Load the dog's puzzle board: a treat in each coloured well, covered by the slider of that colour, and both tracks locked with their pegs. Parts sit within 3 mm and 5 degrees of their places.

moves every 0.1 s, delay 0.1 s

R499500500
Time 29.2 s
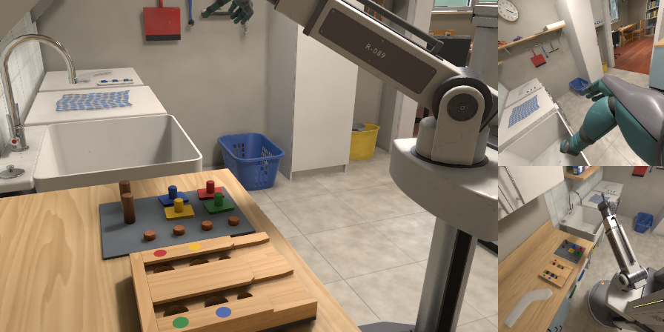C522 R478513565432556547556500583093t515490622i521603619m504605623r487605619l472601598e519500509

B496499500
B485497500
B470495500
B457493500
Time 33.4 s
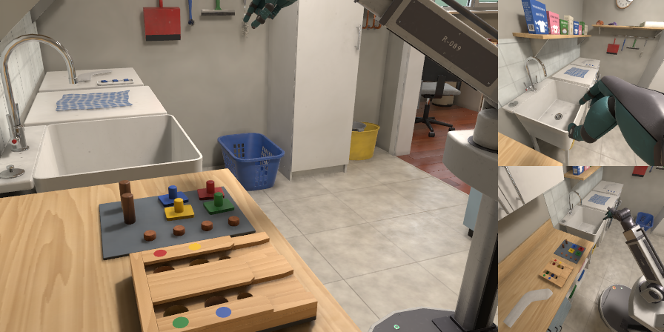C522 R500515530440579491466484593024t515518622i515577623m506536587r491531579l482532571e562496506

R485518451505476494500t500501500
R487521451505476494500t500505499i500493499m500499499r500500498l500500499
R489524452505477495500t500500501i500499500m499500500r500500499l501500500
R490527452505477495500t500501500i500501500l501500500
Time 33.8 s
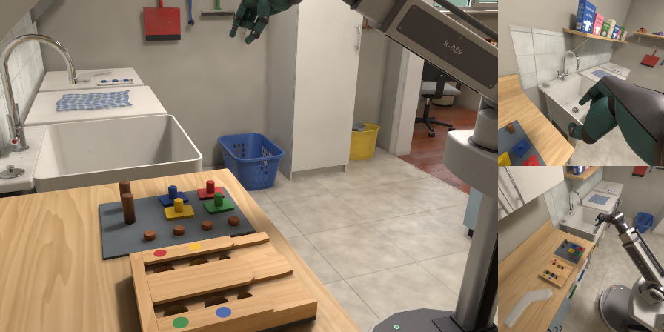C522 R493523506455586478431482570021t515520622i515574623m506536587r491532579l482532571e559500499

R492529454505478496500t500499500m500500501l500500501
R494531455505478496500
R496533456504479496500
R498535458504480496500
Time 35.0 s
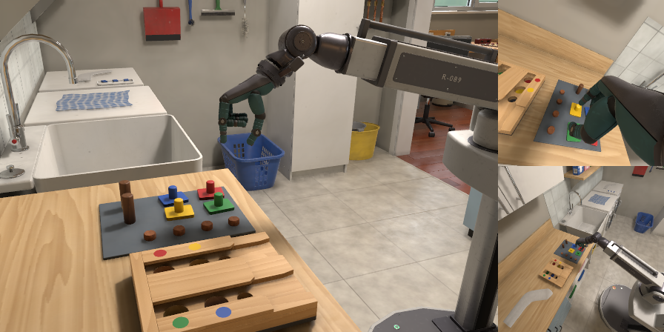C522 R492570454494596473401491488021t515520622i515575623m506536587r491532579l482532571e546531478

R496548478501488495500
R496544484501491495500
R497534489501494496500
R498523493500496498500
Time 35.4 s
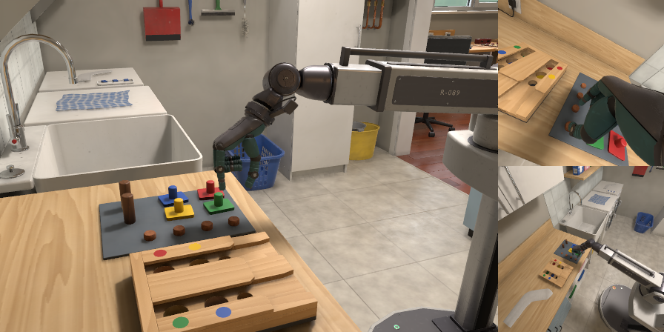C522 R491590444505597475405498470021t515520622i515575623m506536587r491532579l482532571e539545473

R499511498500498499500
R499504500
hold
hold
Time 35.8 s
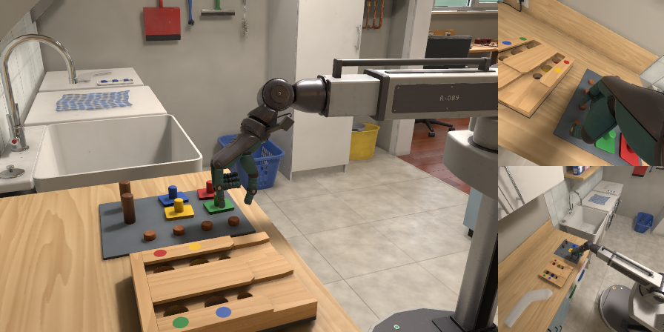C522 R491597442508597476406500466021t515520622i515575623m506536587r491532579l482532571e536550472

hold
hold
hold
R499500501
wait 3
R498506505
R497512510
R497518510
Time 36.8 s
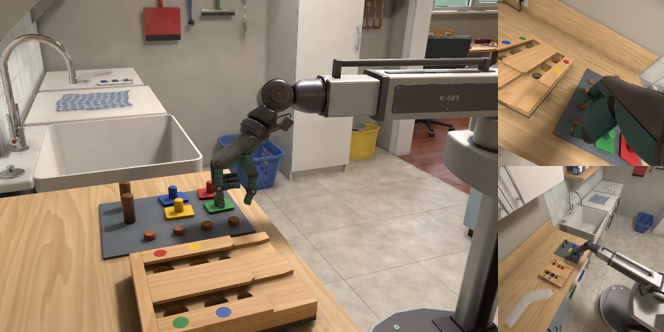C522 R491598443508597476406500466021t515520622i515575623m506536587r491532579l482532571e536551472

R497522508
R498521505
R499517502
R500509500
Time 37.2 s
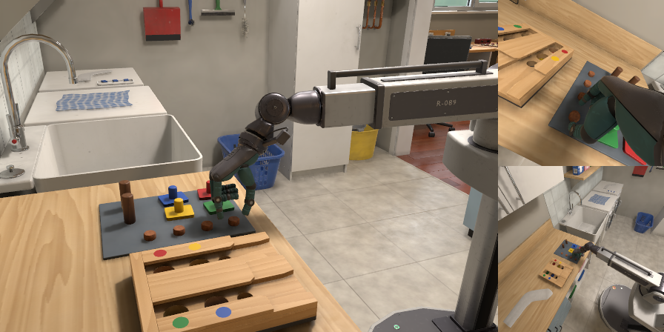C522 R490606446508597476406500466021t515520622i515575623m506536587r491532579l482532571e535558475

hold
hold
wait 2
Rt500504500i500497500
Rt500505500i500495500
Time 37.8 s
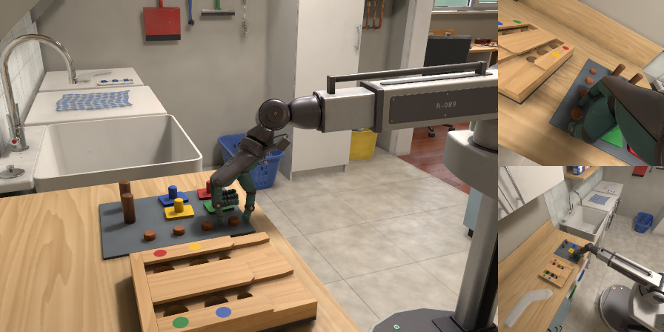C522 R490608446508597476406500466021t515520622i515575623m506536587r491532579l482532571e535560475

R499501500
Rt500504500i500495500
Rt500504500i500495500
Ri500495499
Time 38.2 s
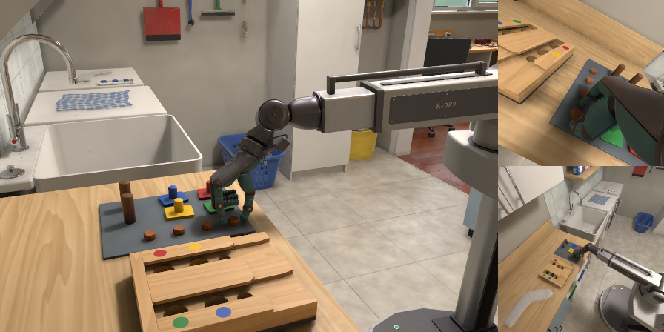C522 R490608446508597476406500466013t515525622i515569623m506536587r491532579l482532571e535560475

Rt500504500i501495499
Rt499504500i500497500
Rt500501500i500504501r500500499
Rt500504499i500499500m500500498r500499498l501500499
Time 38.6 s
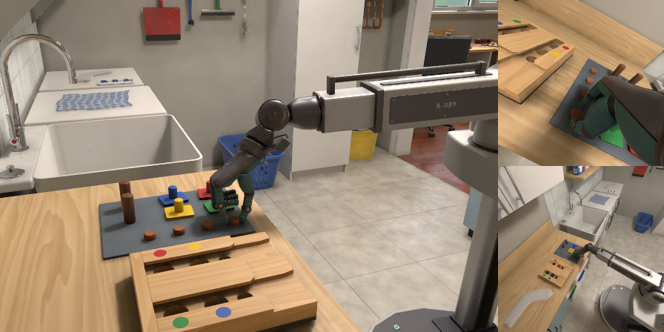C522 R490608446508597476406500466008t515528622i516565622m506536587r491532579l482532571e535560475

Rt501508497i501492498m500498496r500499496l501499496
Rt501513496i501487497m500498496l502499496
Ri501489498m500498496r500499496l502499496
Rm500498496r500499496l502500496
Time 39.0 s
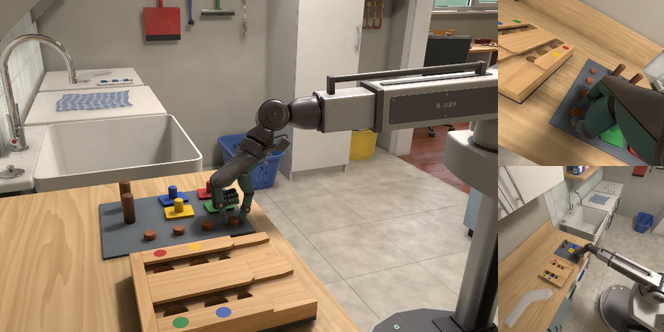C522 R490608446508597476406500466005t515530621i515564622m506535584r491531576l482531567e535560475

R499495500m500498496r500499496l501499496
R499487500m500499496r500499496l501499496
R495479492m500499496r500499496l501499496
R488475479m500499496r500499496
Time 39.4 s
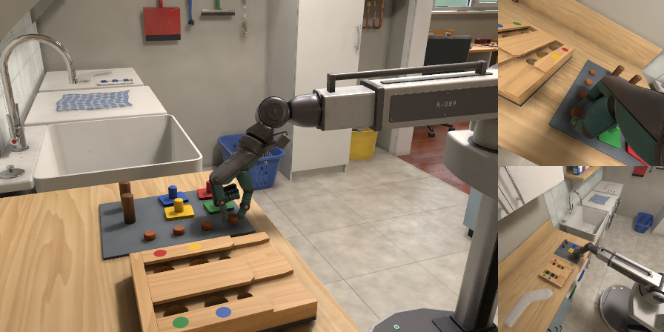C522 R490606446508597476406500466003t515531621i515564623m506533579r491530572l484530562e535558475

R481477467m501499496r500499496l500500498
R477485458500499500500m501499496r500499496
R475491454
R474496453500500500500m500500497r500500496l500501499
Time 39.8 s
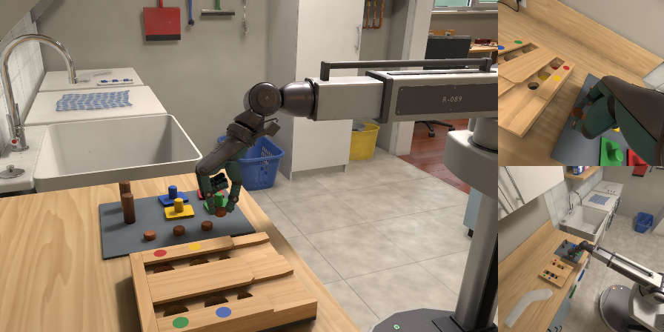C522 R484597436509597476406500466003t515531621i515564622m507532575r492528569l484530559e528550464

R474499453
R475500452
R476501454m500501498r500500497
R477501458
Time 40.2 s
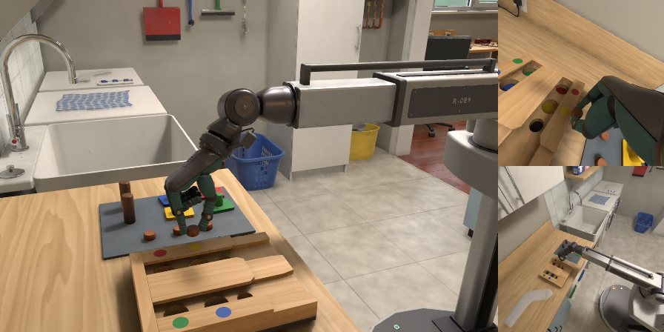C522 R472596412509597477406501466002t515531621i515564622m507532572r492528566l483531557e516549445

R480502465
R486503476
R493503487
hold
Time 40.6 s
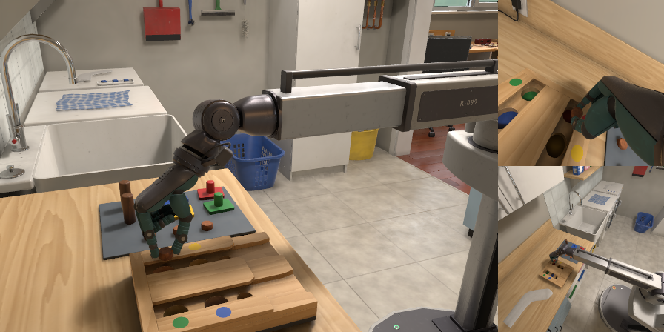C522 R464597398509597477406501466003t515531621i515564622m507533570r492528565l483531557e507550432

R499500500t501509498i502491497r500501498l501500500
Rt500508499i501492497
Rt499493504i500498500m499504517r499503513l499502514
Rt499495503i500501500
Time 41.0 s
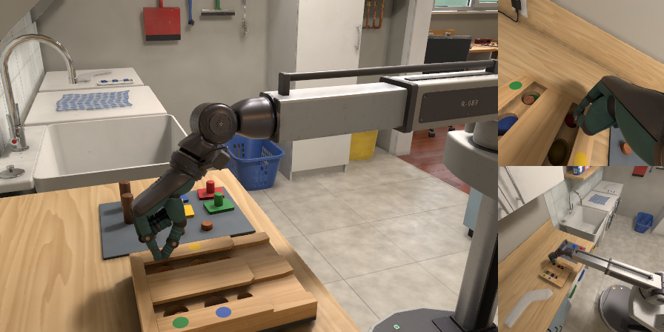C522 R463597395509597476406500466000t516543619i517554620m507533570r492529564l483531556e506550430

Rt499499502
R500498501t500497501i499507502m500501503r500501503l500501502
R500492501t500494500i498510502m500500501l500500502
R499487501t500490500i498511502
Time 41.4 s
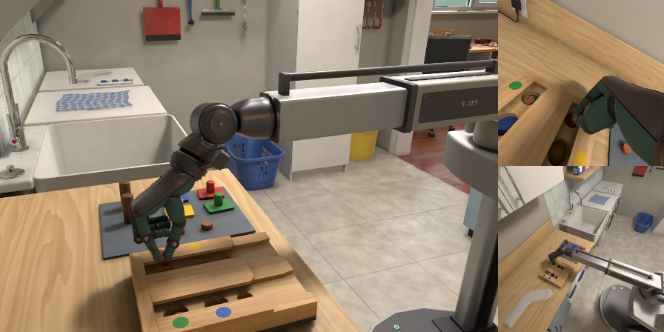C522 R463597396509597476406500466000t515538622i517556621m506536586r491531578l482532569e507550431

R499485501t500489500i499511501
R499488501t500488500i499511501
R500493500
Ri500504500
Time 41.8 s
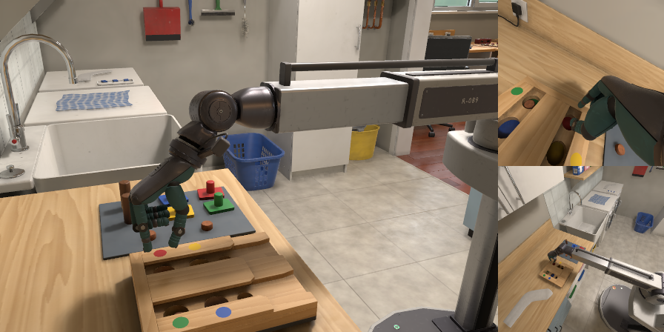C522 R463592396509597476406500466012t515526622i515570623m506536587r491531578l482532570e506545431

hold
hold
hold
hold
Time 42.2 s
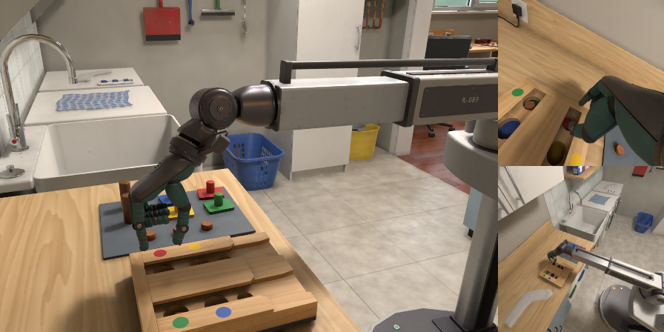C522 R463591395509597476406500466019t515521622i515574623m506536587r491531578l482532570e507545430

R502498496501500500500
R505496488502500501500
R509496478503500501500
R513497469504500502500
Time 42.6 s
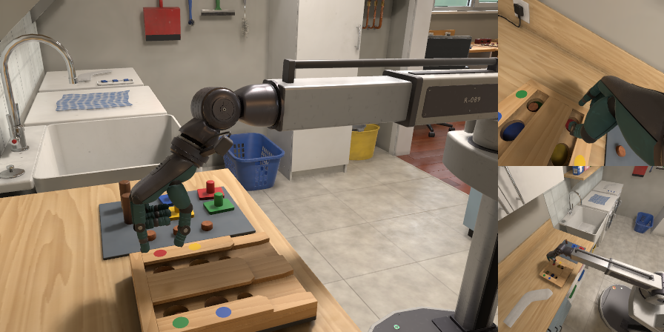C522 R465590392508597478406500466019t515521622i515574623m506536587r491531578l482532570e508544428

R516501463506500502500
R516505461506500502500
R513514468505500502500
R510520477503500501500
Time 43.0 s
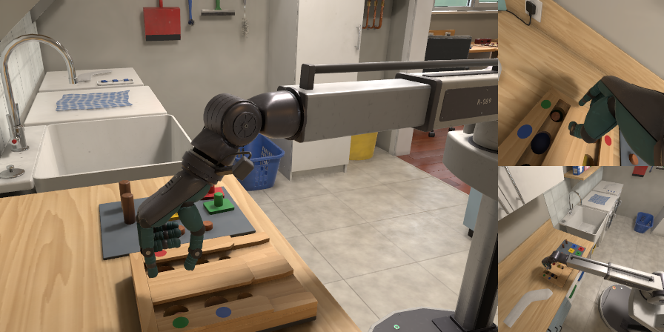C522 R470591378505599485406500466019t515521622i515574623m506536587r491531578l482532570e514544411

R506520488502500501500
R502515496
R500508499
hold
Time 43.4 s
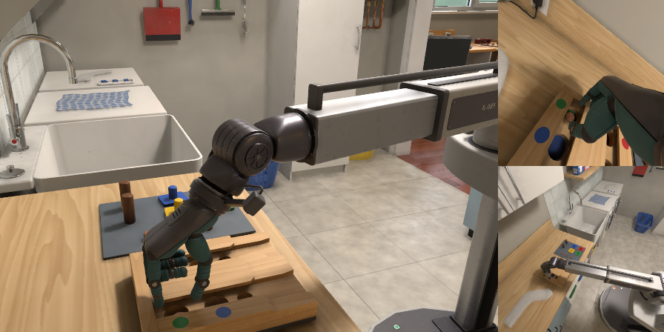C522 R473599371504599489406500466019t515521622i515574623m506536587r491531578l482532570e517550404

hold
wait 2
R502500502500500498500
R504501502501500495500
R506501502502499493500
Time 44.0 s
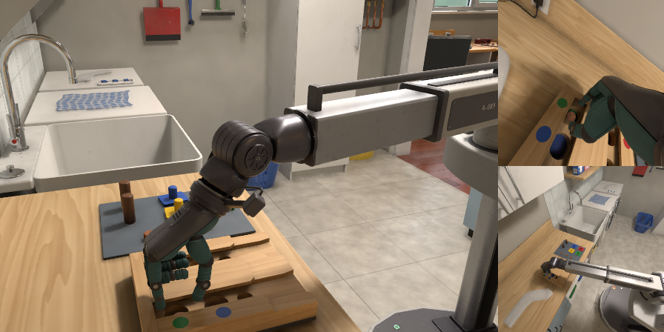C522 R474599371506599489406502466019t515521622i515574623m506536587r491531578l482532570e517550404

R506501502503499492500
R507501503503500492500
R507502503503500492500
R505505502502500494500
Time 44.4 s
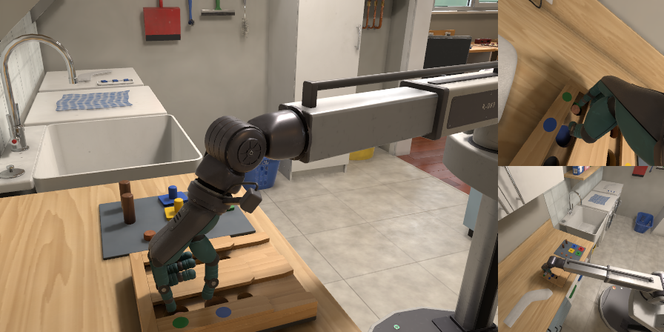C522 R477600372517598493407514466019t515521622i515574623m506536587r491531578l482532570e515549403

R503508501501500496500
R501508501
R500505501
R499503501
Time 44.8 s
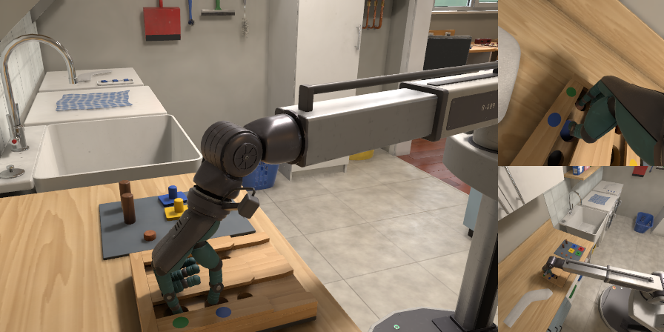C522 R479603373522597495408519466019t515521622i515573623m506536587r491531578l482532570e513550402

R498503501
R496503501i500501500
R494502501
Ri499504500
hold
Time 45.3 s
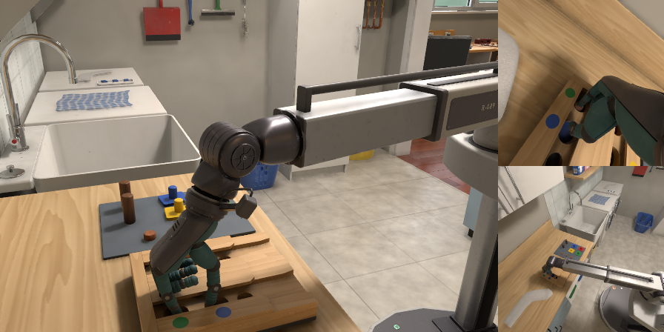C522 R478603373522598495408518466018t515521622i516571623m506536587r491531578l482532570e512550402

R498498501i499505500
R498494501500500501500
R497491501499500505500i500502500
R496490500497500509500i500499500
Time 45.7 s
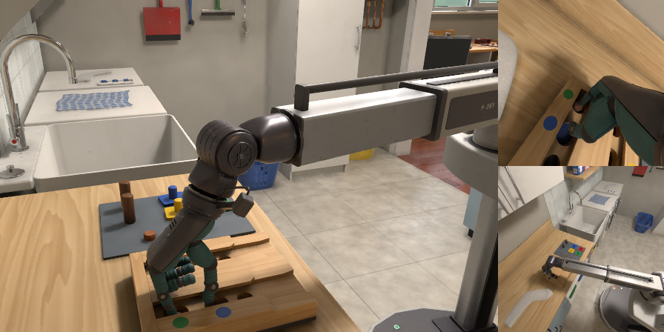C522 R477602373521598495408518466020t515521622i515576623m506536587r491531578l482532570e512550402

R495492499495500511500
R495495499495500511500
R497498499497500508500i500499500
hold
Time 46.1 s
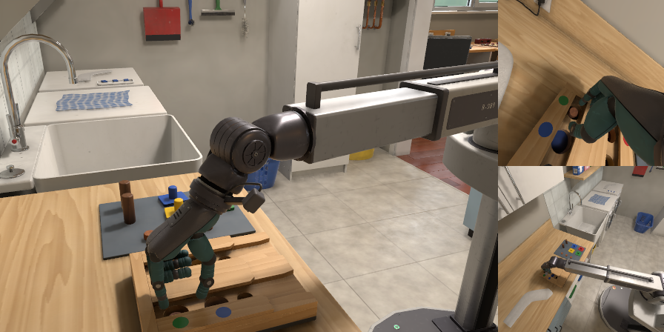C522 R475599372507599489406502465020t515521622i515575623m506536587r491531578l482532570e517550404

R499500501
hold
R499500501
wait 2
R500495507
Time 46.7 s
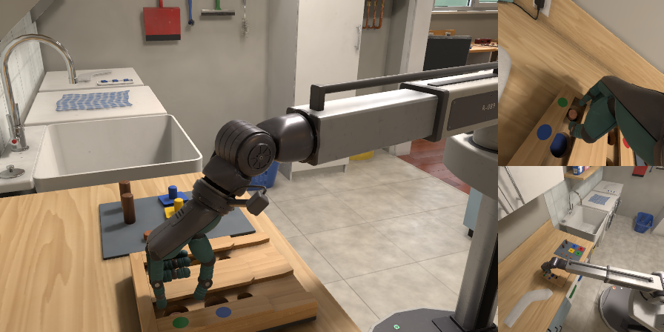C522 R474599372504599488406499465020t515521622i515574623m506536587r491531578l482532570e518550405

R500490515499500499500
R500490529
R500493541498500499500
R501495549497500499500
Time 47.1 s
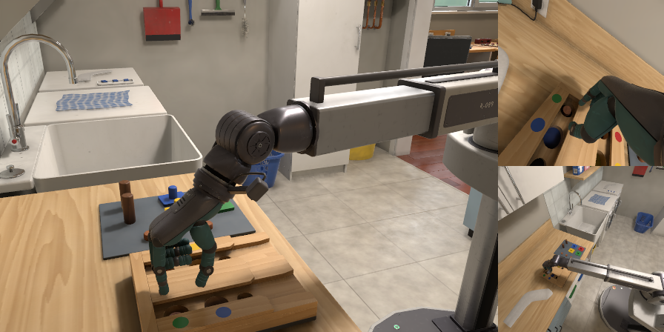C522 R474596376504599488406500465020t515521622i515574623m506536587r491531578l482532570e518548411

R501497554497500499500
R500499554497500499500
R500500554497501498500
R501501554498501498500
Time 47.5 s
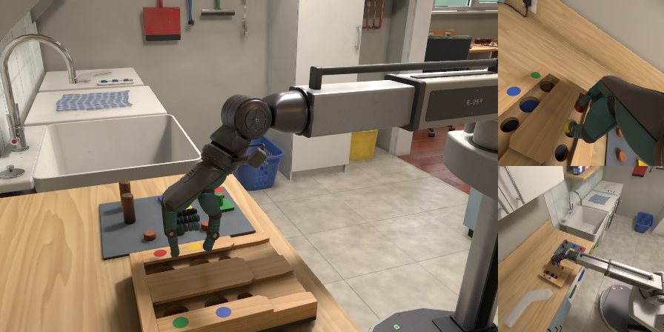C522 R475595400505598483406499465020t515521622i515574623m506536587r491531578l482532570e520547432

R501501554498500499500
R500502553497500499500
R500505553497500499500
R500510549498500499500
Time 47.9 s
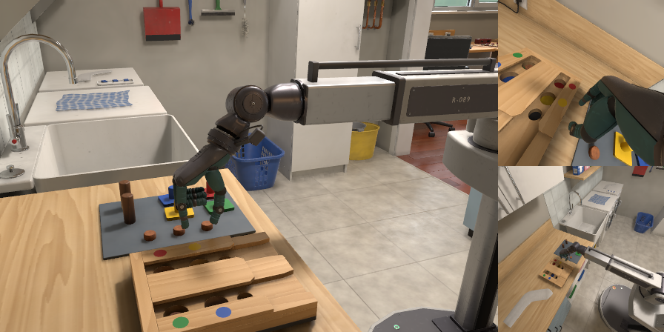C522 R476595422507597479406499466020t515521622i515574623m506536587r491531578l482532570e521548453

R500513542498500499500
R500515528499500499500
R500515514500500499500
R500510506
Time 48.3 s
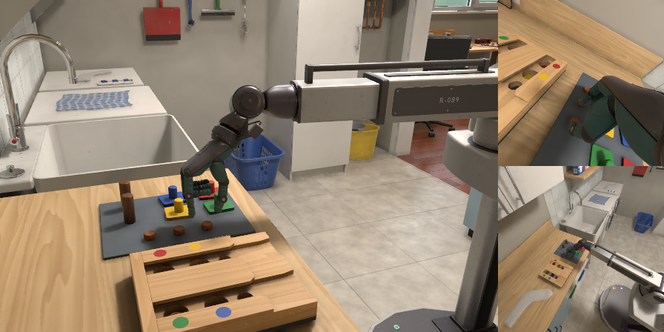C522 R476599439508597476406499466020t515521622i515574623m506536587r491531578l482532570e522553469

hold
hold
R499500500
hold
hold
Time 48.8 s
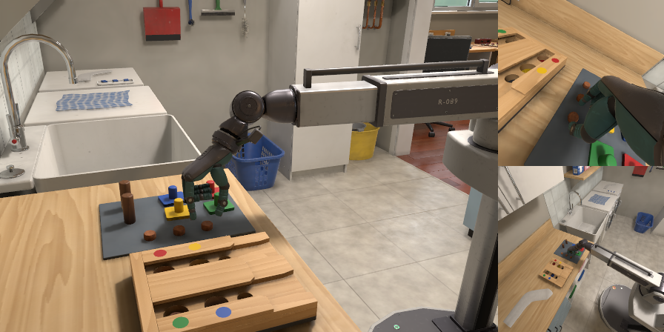C522 R476603441509597476406500466020t515521622i515574623m506536587r491531578l482532570e522555471

hold
R500506500
R500511500
R500512499
R500510499
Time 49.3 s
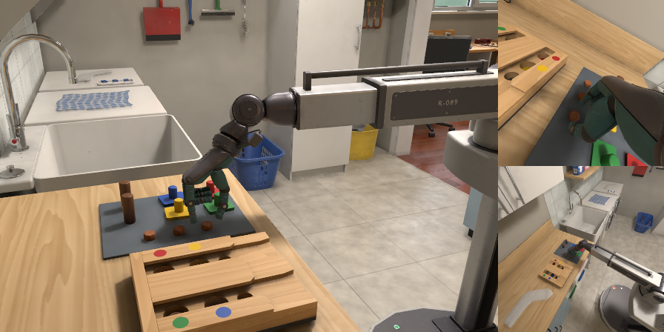C522 R476605441509597476406500466020t515521622i515574623m506536587r491531578l482532570e522557470

R500507500
hold
hold
hold
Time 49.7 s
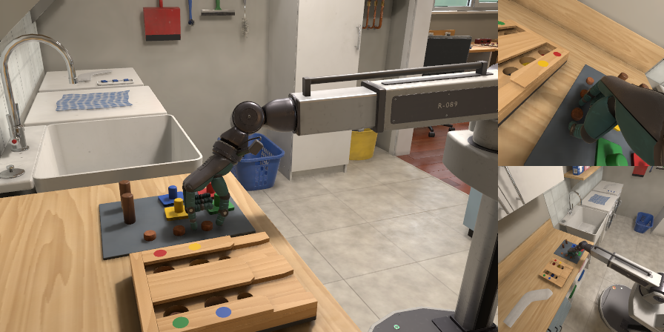C522 R477608441509597476406500466020t515521622i515574623m506536587r491531578l482532570e522560470

hold
Rt500503500i500496500
R499500501t500505500i500495500
Ri500494500
Rt500504500i500494500
Rt500504500i501494499
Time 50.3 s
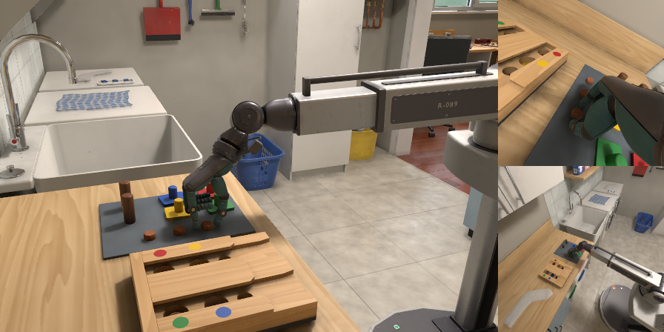C522 R476608441509597476406500466012t515525622i515568623m506536587r491531578l482532570e522560470

Rt500504500i501495499
Rt500504500
Rt500502499i500502500
Rt500506498i500497500m500499498r500499497l501500498
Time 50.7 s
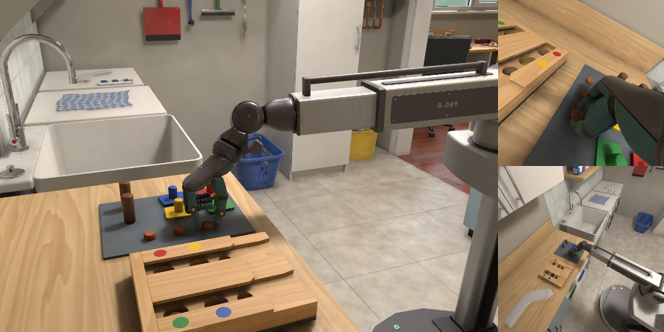C522 R476608441509597476406500466008t515528622i516564622m506536587r491531578l482532570e522560470

Rt501510497i501491499m500498496r500499496l502499496
Rt501509497i501489498m500498496r500499496
Rt501510497i502487497m500498496r500499496l502499496
R499495500t501512497i502487497m500498496r500499496l502499496
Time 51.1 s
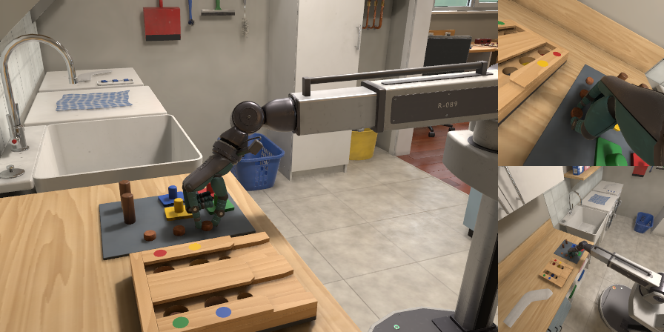C522 R476608441509597476406500466004t515530621i516564622m506534583r491530575l483531566e522560470

R499486499m500498496r500499496l501499496
R497478490i501489498m500499496r500499496l501499496
R493473476m500499496r500499496
R488477462i502488497m500499496r500499496l501500497
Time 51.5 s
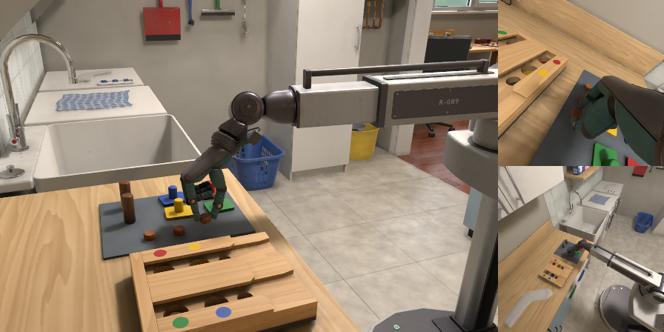C522 R476603439509597476406500466003t515530622i516564622m507532579r492529571l484530562e521555469

R486485454m500499496r500499496
R484493449
R484497447m500500497r500500496l500501499
R485500449
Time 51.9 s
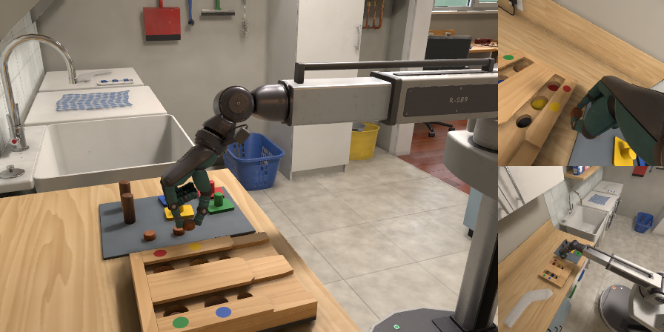C522 R470596417509597476406500466003t515530622i516563622m507531574r492528568l484530558e515549452

R485501451
R487502460m500501498r500500497l500501500
R492503473
R495503485
